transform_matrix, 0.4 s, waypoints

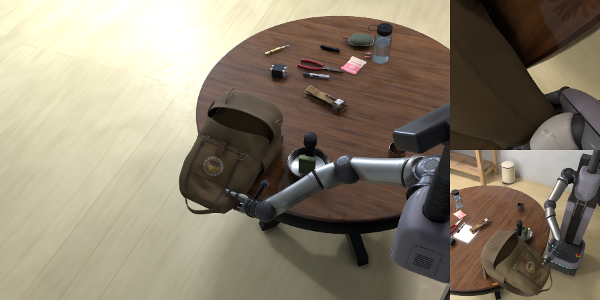R 702 -95 802, 99 -14 6, 2 -28 -96, 42, tips 14 13 106, 17 67 105, 3 67 105, -10 68 102. Camera 96 790 2268, 37 -55 -75, -89 -45 -11
matrix: -0.147 0.018 0.989 0.702 -0.952 -0.275 -0.136 -0.095 0.270 -0.961 0.057 0.802; gripper: 0.042; thumb: 0.014 0.013 0.106; index: 0.017 0.067 0.105; middle: 0.003 0.067 0.105; ring: -0.010 0.068 0.102

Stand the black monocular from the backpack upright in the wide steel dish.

matrix: -0.147 0.021 0.989 0.702 -0.952 -0.276 -0.136 -0.095 0.270 -0.961 0.061 0.803; gripper: 0.021; thumb: 0.013 0.019 0.104; index: 0.017 0.052 0.104; middle: 0.003 0.053 0.105; ring: -0.010 0.052 0.102
